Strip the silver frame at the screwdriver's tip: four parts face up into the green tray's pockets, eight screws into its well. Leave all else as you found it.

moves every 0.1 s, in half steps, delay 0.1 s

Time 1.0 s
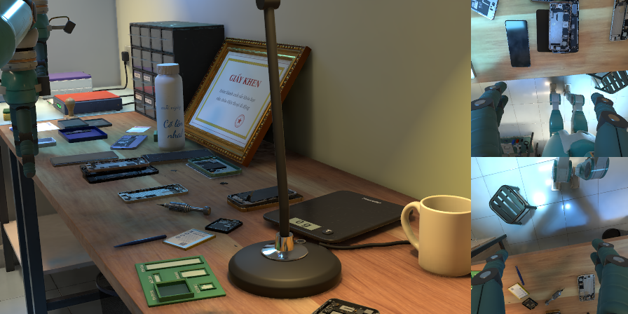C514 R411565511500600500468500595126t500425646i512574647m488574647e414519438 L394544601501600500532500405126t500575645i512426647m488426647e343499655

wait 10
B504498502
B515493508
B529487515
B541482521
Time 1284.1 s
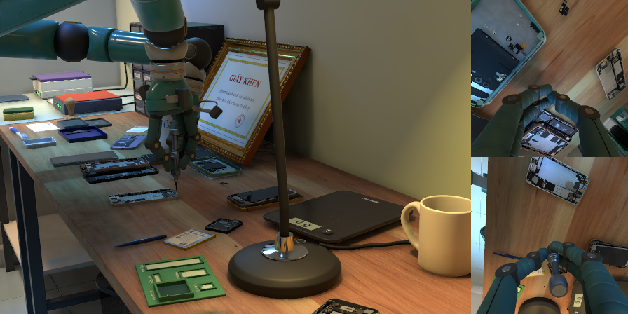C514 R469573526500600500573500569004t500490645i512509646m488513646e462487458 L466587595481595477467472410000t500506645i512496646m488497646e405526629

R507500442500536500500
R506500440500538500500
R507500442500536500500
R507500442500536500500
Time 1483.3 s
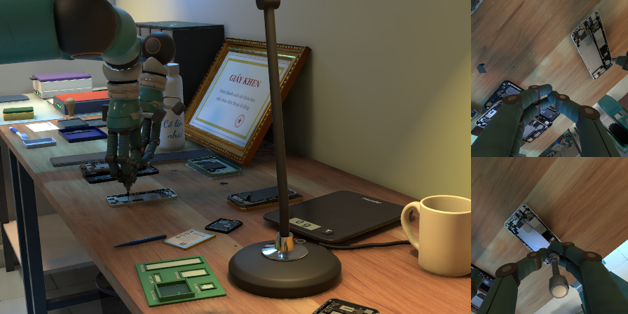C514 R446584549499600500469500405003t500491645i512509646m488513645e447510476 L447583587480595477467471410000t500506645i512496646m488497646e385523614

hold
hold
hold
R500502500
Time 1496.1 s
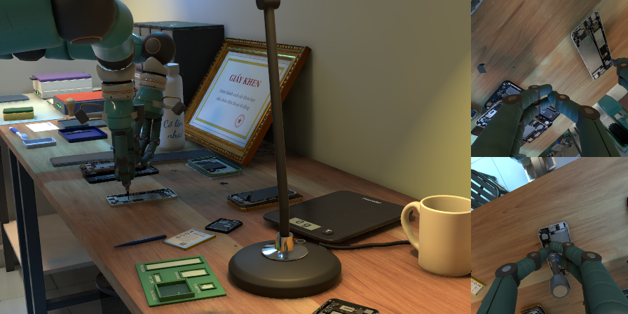C514 R443584548500600500481500598003t500491645i512509646m488513645e447505476 L447583587480595477467471410000t500506645i512496646m488497646e385523614

R504504497498410502500
R504504497500404502500e501506494
R504504497500404500500
R504504499500404500500
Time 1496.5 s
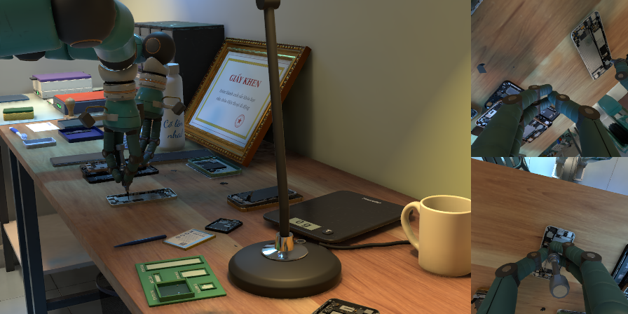C514 R444584548500600500422500562003t500491645i512509646m488513645e447506476 L447583587480595477467471410000t500506645i512496646m488497646e385523614

R502504500498404500500e500504502
R504504499498404500500
R504504501500402500500
R502504502500402500500e500504502
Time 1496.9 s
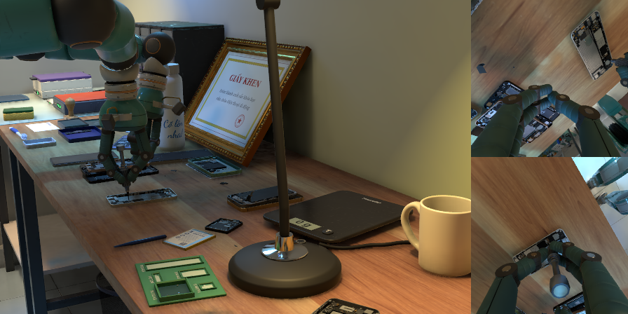C514 R445584548500600500400500497003t500491645i512509646m488513645e447507476 L447583587480595477467471410000t500506645i512496646m488497646e385523614

R502504502500404500500
R503504504500404500500
R503504504500404500500e500506502
R501504504498402500500
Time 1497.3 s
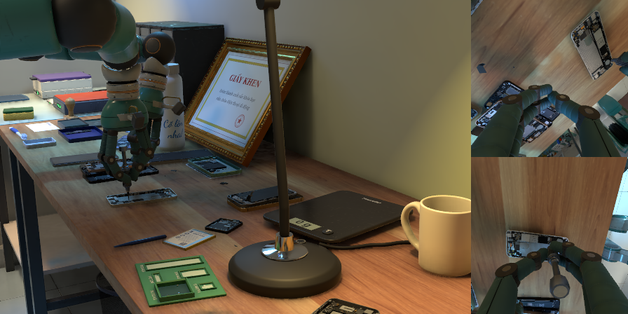C514 R446584548500600500426500433003t500491645i512509646m488513645e447508476 L447583587480595477467471410000t500506645i512496646m488497646e385523614

R499504504498408500500
R498504502500442500500
Re500496500
R500504498500496500500
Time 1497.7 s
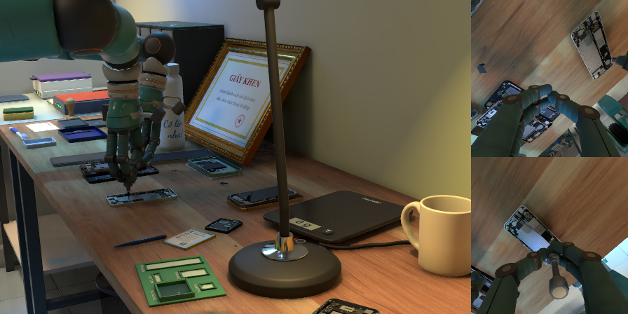C514 R446584549500600500469500405003t500491645i512509646m488513645e447508477 L447583587480595477467471410000t500506645i512496646m488497646e385523614

hold
R500504500
hold
hold
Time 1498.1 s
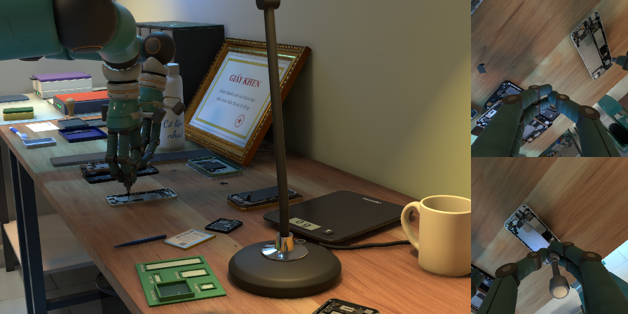C514 R446584549500600500470500405003t500491645i512509646m488513645e447508477 L447583587480595477467471410000t500506645i512496646m488497646e385523614

hold
hold
hold
hold
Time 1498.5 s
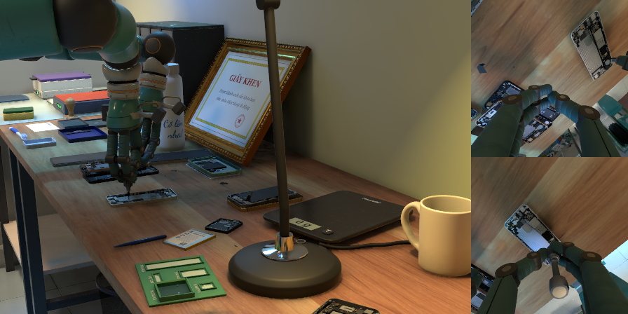C514 R446584549500600500470500405003t500491645i512509646m488513645e447508477 L447583587480595477467471410000t500506645i512496646m488497646e385523614

hold
hold
R500502500
R500500500
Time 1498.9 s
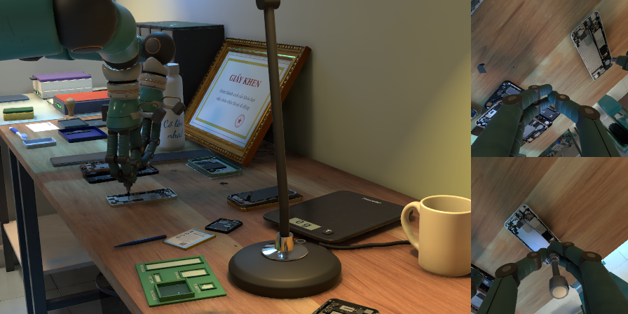C514 R446584549500600500470500405003t500491645i512509646m488513645e447508477 L447583587480595477467471410000t500506645i512496646m488497646e385523614

R500498500
Rt500515493i500494498m500481492
R500502500t500514494i500495498m500482492
hold
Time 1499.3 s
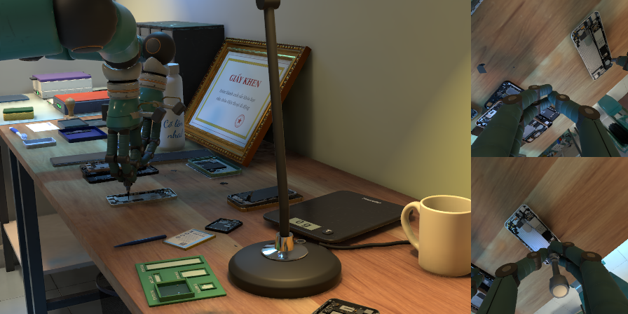C514 R446584549500600500470500405003t500491645i512509646m488513646e447508477 L447583587480595477467471410000t500506645i512496646m488497646e385523614

R500504500
R502506500t500516492i500493497m500481491
Ri500494497
R500506498t500518491i500492497m500480491
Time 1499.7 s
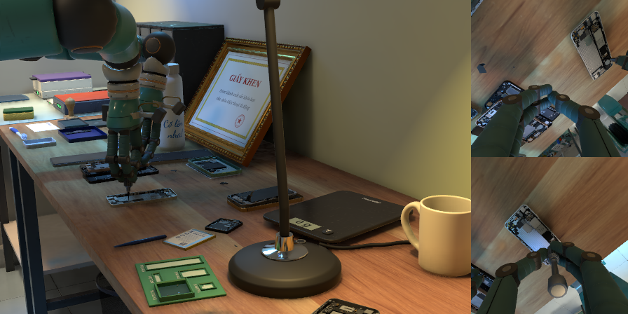C514 R446584549500600500470500405004t500490645i512509646m488513645e447508477 L447583587480595477467471410000t500506645i512496646m488497646e385523614

Rt500520490i500491496m500479490
Rt500521489i500490495m500478489
hold
Ri500490496
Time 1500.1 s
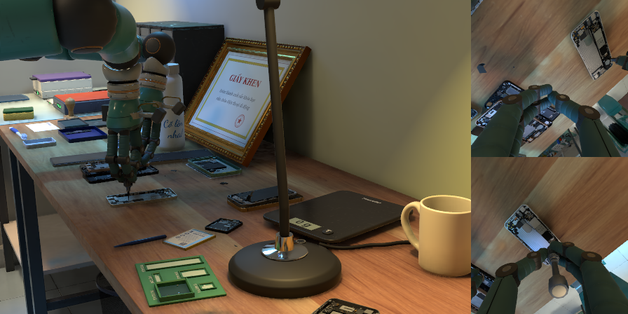C514 R446584549500600500470500405003t500491645i512508645m488513645e447508477 L447583587480595477467471410000t500506645i512496646m488497646e385523614

hold
hold
hold
hold
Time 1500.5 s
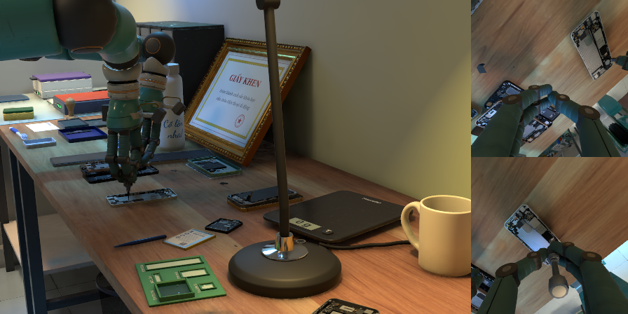C514 R446584549500600500470500405003t500491645i512509646m488513645e447508477 L447583587480595477467471410000t500506645i512496646m488497646e385523614

hold
hold
hold
hold
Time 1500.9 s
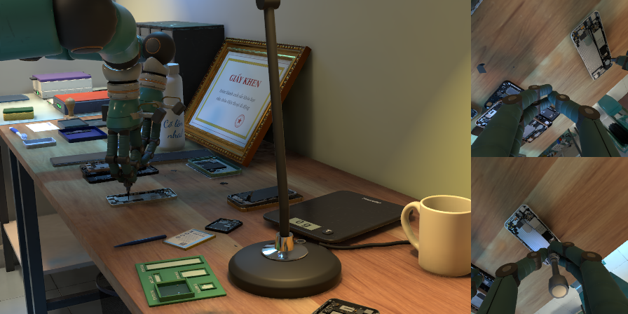C514 R446584549500600500470500405003t500491645i512509646m488513645e447508477 L447583587480595477467471410000t500506645i512496646m488497646e385523614

R500502500
R500498500
hold
Rt500518491i500492497m500479491
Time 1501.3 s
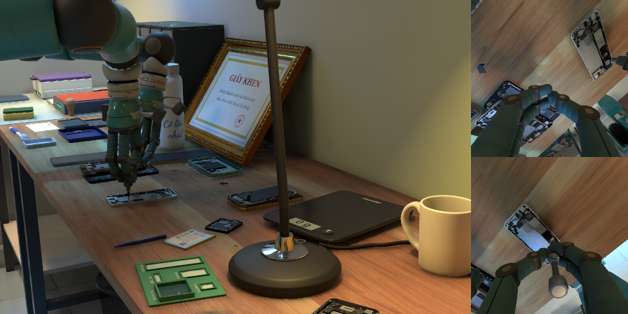C514 R446584549500600500470500405003t500491645i512509646m488513645e447508477 L447583587480595477467471410000t500506645i512496646m488497646e385523614

Rt500514493i500495498m500483492
R502502500
R502504500
R500504500
Rt500515492m500482492
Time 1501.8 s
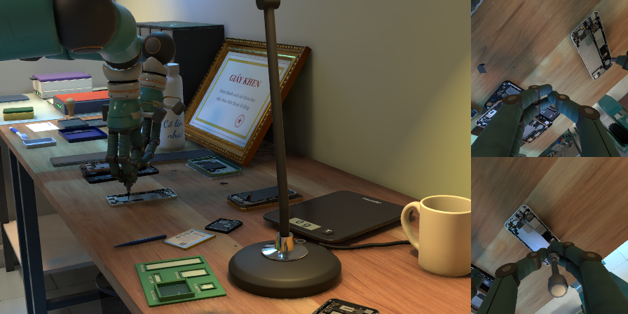C514 R446584549500600500470500405004t500490645i512509646m488513645e447508477 L447583587480595477467471410000t500506645i512496646m488497646e385523614

Rt500518491i500492497m500480491
Rt500520490i500490496m500479490
Rt500521489i500490495m500478489
hold
